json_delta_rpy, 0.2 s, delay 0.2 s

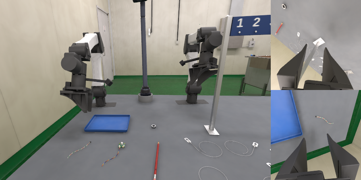R 379 -267 122, 38 -6 -92, 93 4 38, 53. L 240 229 180, 37 -19 -91, -37 87 -33, 43. Camera 900 -64 369, -95 0 -31, 1 100 -3

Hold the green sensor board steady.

{"right": {"position": {"x": 2.2, "y": 7.7, "z": -0.6}, "rotation": {"roll": -3.6, "pitch": 0.1, "yaw": 7.3}, "grip": 0.61}, "left": {"position": {"x": -3.8, "y": -28.4, "z": 0.7}, "rotation": {"roll": -3.2, "pitch": 4.1, "yaw": 0.9}, "grip": 0.37}}
